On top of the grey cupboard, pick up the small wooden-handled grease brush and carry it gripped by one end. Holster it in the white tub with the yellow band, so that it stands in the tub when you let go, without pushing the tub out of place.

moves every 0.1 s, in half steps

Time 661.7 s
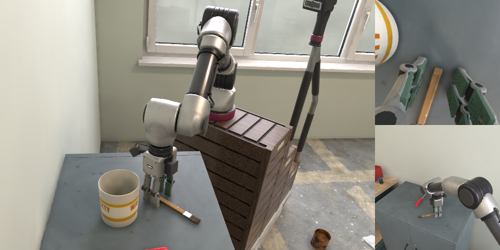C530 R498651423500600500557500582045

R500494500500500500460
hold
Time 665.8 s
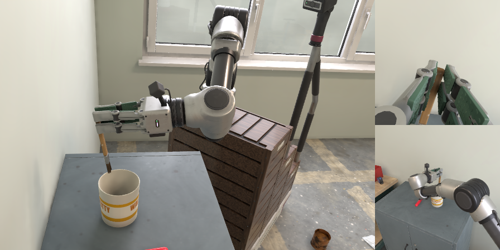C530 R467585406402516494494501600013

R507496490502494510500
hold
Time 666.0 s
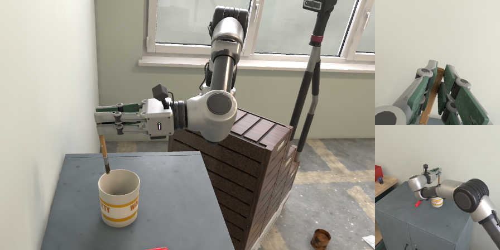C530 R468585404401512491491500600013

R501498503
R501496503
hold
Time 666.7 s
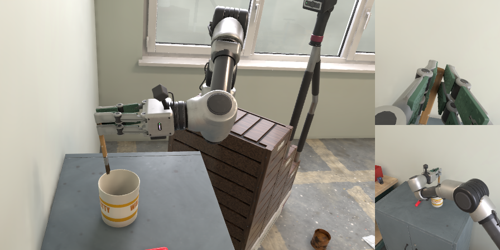C530 R468585404401512491491500600013

R501514503
R498532504
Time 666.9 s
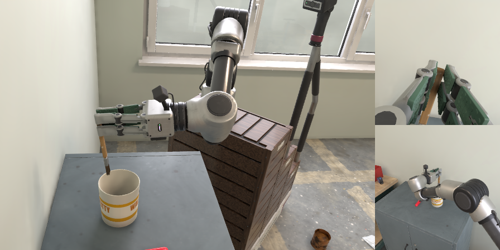C530 R468586404401512491491500600013

R498556504
R498572504
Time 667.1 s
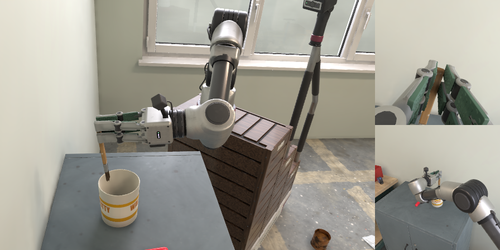C530 R468592404401512491491500600013

R499582502
R499580502
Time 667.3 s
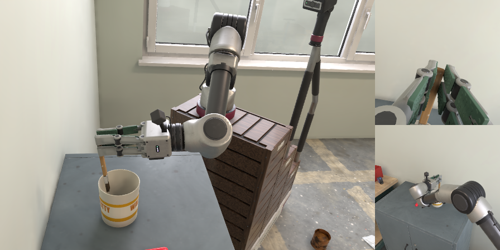C530 R468601404401512491491500600013

R501570503
R501556503
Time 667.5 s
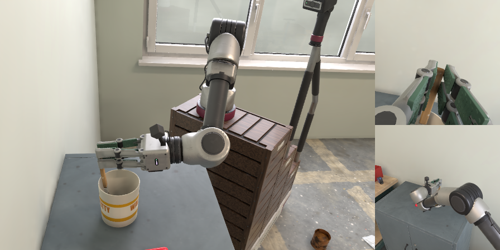C530 R468608404401512491491500600013

R501542503
R501528503
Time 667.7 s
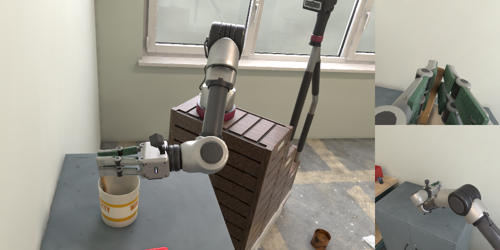C530 R468615404401512491491500600013

R501514503
hold
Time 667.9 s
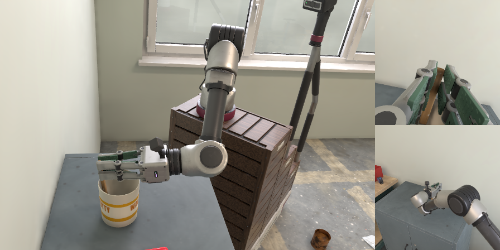C530 R468617404401512491491500600013

hold
hold
hold
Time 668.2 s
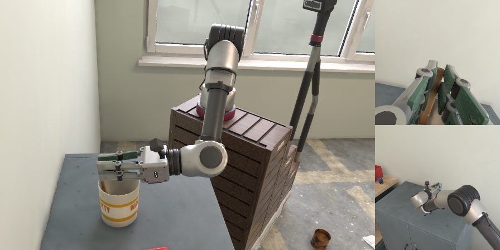C530 R468617404401512491491500600013

hold
R501496503500500500521
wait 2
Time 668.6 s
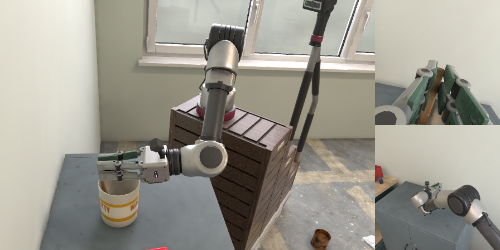C530 R468617404401512491491500600013

hold
hold
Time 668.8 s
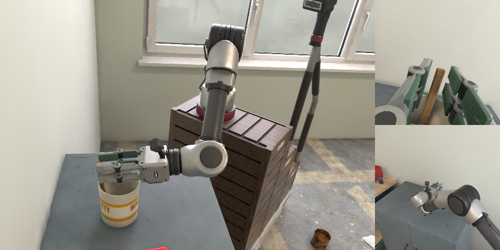C530 R468617404401512491491500600035

hold
R505494503
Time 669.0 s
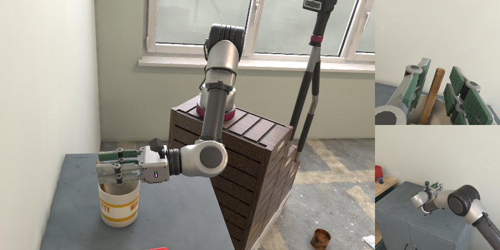C530 R468617404401512491491500600034

R518486505
R536474505
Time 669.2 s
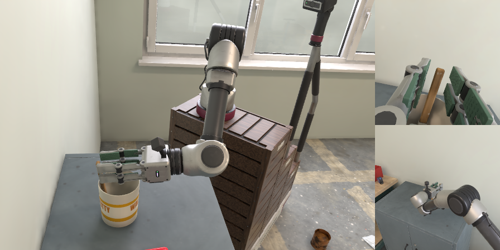C530 R469616404401512491491500600034

R555460507
R564448507500500500536
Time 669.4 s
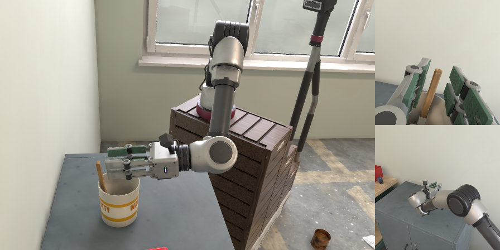C530 R475613405401512491491500600034

R566438508
R557440508
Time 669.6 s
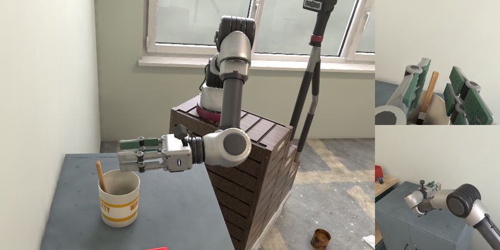C530 R482606405401512491490500600034

R544448507
R529462504
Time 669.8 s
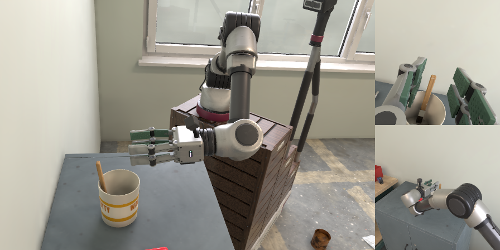C530 R487601406401512491491500600058

R514480503
hold
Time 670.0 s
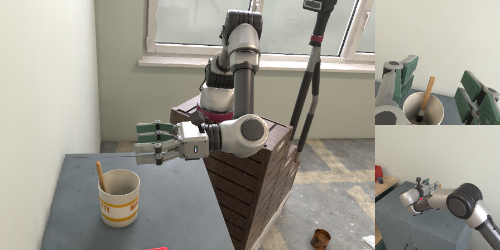C530 R489599406401513491491500600070

hold
hold
hold
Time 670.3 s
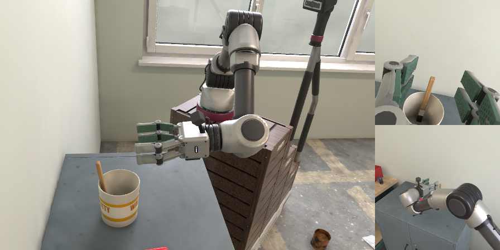C530 R489599406401512491491500600070

hold
hold
R498496504
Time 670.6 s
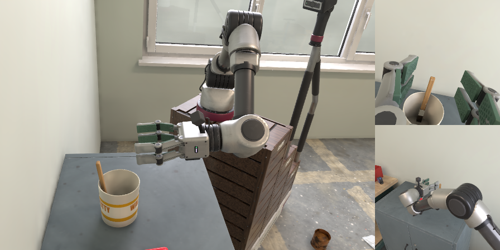C530 R489599406401512491491500600070

hold
hold
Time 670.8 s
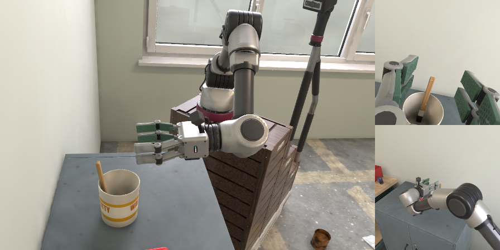C530 R488599406401512491491500600070

hold
hold
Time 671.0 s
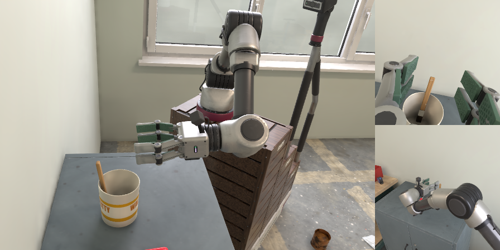C530 R488599406401512491491500600070

hold
hold
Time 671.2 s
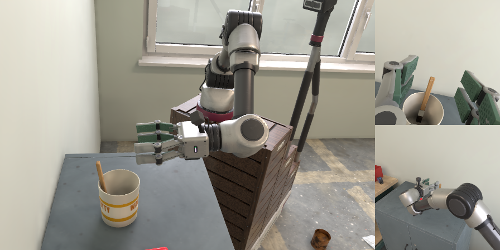C530 R488599406401512491491500600070

hold
hold
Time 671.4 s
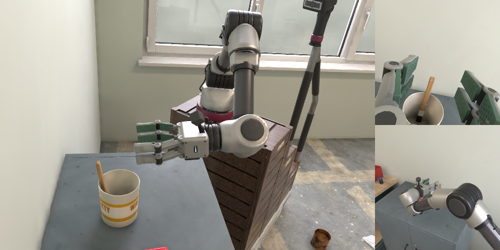C530 R488599406401512491491500600070

done
